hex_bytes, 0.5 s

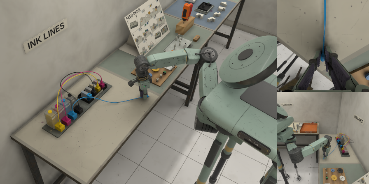R 106 1167 1166, 14 99 5, -30 0 95, 12. Base. Camera 1192, 4 70 71, 100 -6 0

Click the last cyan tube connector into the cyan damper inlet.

95084324B722990935FFF800800800
